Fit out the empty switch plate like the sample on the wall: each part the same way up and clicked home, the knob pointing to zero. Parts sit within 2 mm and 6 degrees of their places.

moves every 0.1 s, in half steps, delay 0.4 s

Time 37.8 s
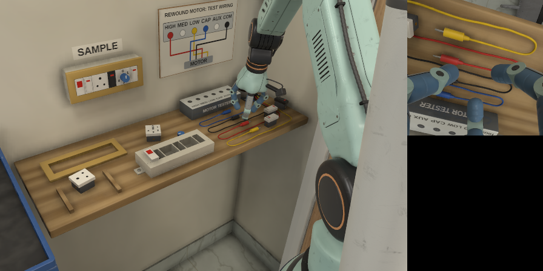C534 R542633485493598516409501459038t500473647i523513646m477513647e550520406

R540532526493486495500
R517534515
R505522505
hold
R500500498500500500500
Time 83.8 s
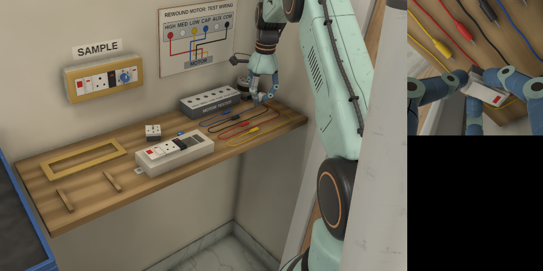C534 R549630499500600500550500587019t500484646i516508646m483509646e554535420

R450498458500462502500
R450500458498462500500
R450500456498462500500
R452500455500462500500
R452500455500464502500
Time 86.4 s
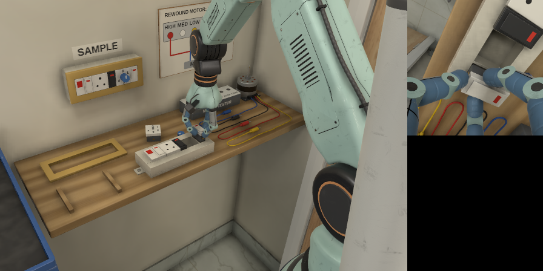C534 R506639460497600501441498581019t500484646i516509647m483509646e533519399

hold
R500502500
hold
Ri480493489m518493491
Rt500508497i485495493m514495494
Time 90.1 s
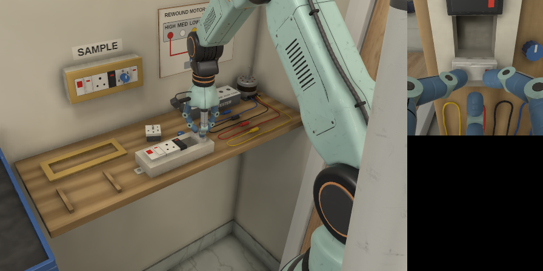C534 R506641464500600500487500599019t500483645i515509645m485509647e532523402

R490480508507500503500t500482504i517511504m483511504
R473462508514498507500t500472504i527517505m473517505
R457458509521498514500t500476503i525515504m474516504
R443470512526498515500i515509502m484510502
R432484517526498515500
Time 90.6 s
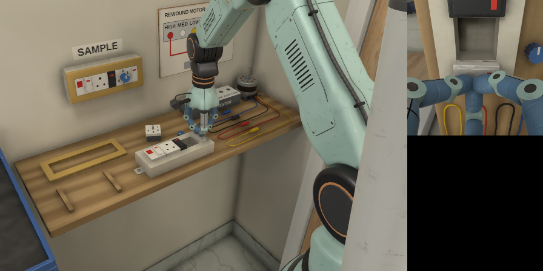C534 R506641464500600500488500599000t500489642i507503641m494502641e532523402

R421494521514496507500
R413500523500496500500
R419508523486498491500
R429514523477500487500
R447524520479498486500
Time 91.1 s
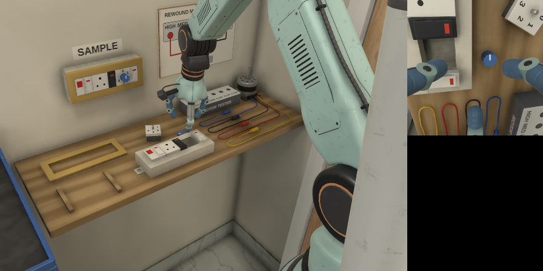C534 R493633468489598518487480597062t500460646i534520646m466520647e531518396

R458532513481498490500
R475536507489500494500
R488534503495500497500
R496522501
hold
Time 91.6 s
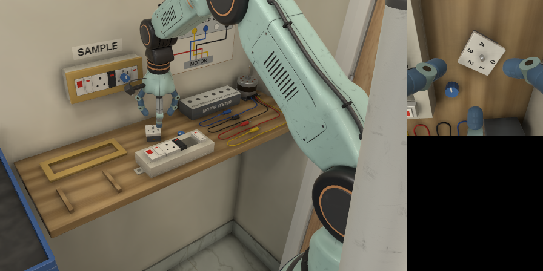C534 R473636473497600506484494598063t500460646i534520647m466520647e518535405

hold
hold
R502508498498500500500
R503516495
R503522497
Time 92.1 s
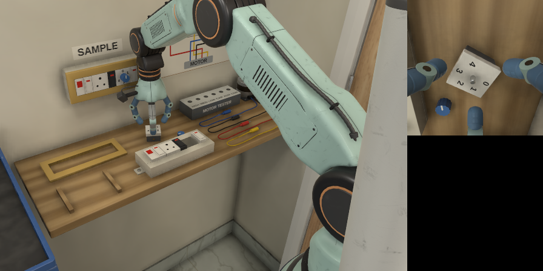C534 R470642474500600501484499599063t500460646i534520647m466520647e514544409

R502520500
R500512500
R500504500
hold
Rt500504500i496497500m504497500
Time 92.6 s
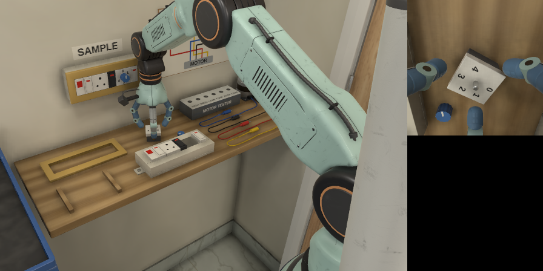C534 R470646473500600500484500599063t500460646i534520647m466520647e514545409

hold
Rt500504500i496497500m504497500
Rt500504500i496498500m505498500
Rt500504500i495498500m505498500
Rt500504500i495498500m505498500
Rt500504500i500501500m500500499
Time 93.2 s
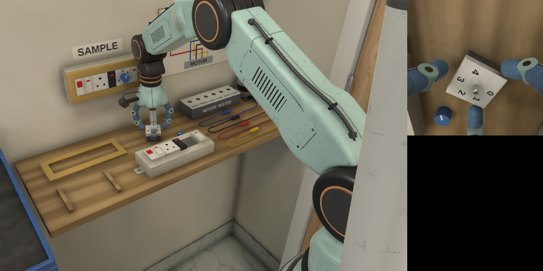C534 R470647473500600500484500599058t500463646i532518647m468518647e514545409

Rt500504500m500500499
Rt500504500
Rt500502499i494497498m505497499
Rt500505498i487492496m512494497
Rt500510496i481489493m518490494
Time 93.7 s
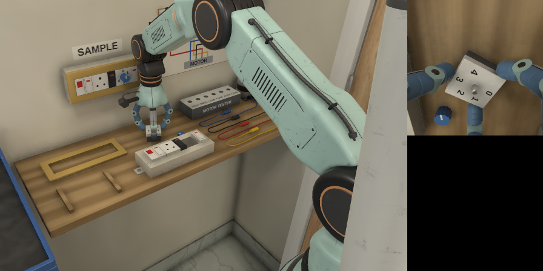C534 R470647473500600500484500599049t500469646i529517647m471516647e514545409

Rt500511496m518491493
hold
Rm517493493
Rm517493494
Ri482492493
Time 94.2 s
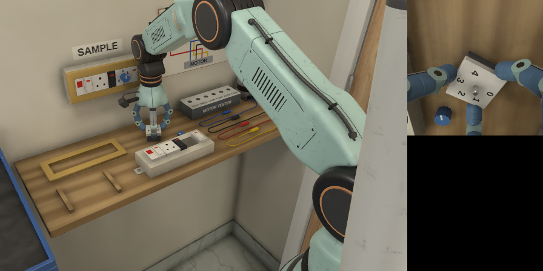C534 R470647473500600500484500599045t500471646i528515646m473514646e514545409

R500496500
R500478500
R502458500500498502500
R509438494500494502500
R520428488500490500500m518494494
R542446475498480500500
R560466465498470500500
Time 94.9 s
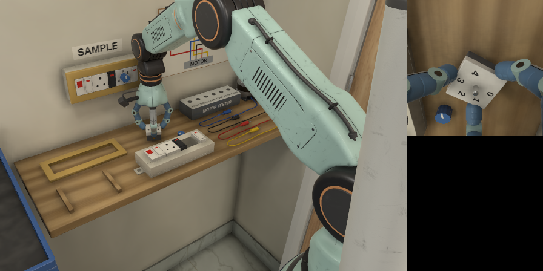C534 R470645473500600500484500599044t500472646i528515646m473514646e515544409

R571484460498464500500
R571496458500464500500
R569504459500464500500
R563508462498468500500
R549516471498476500500i481493493
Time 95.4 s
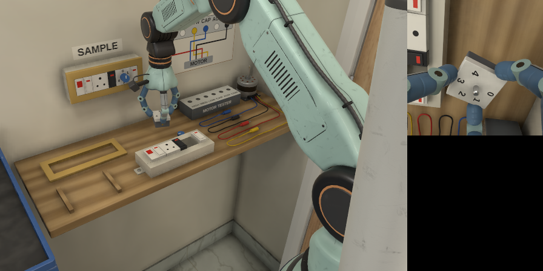C534 R479631468499600500469500595044t500472645i528515646m473515646e521530403

R531522481498484498500
R512516491
hold
R500500500
hold
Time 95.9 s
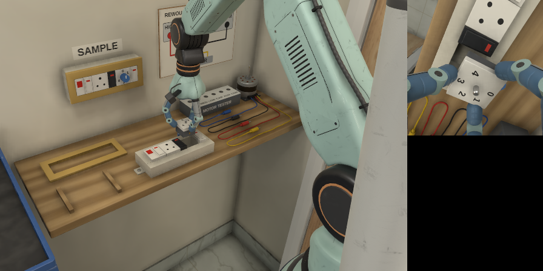C534 R496632459498600500442499581044t500472645i528515646m473515646e530519396

hold
R500504500502500500500
R500508500504500499500
R500512500i481493493m519494493
R500516500
R500516500
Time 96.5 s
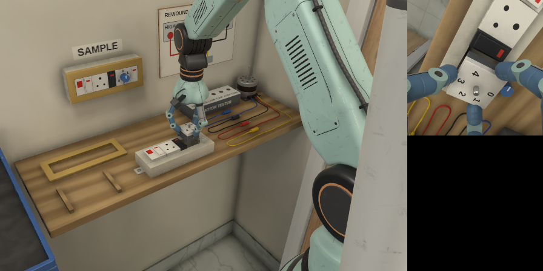C534 R498634457499600499440500580044t500472645i528515646m473515646e530519397

R500512500
R500510500
R500508500
R500506500
R500506500
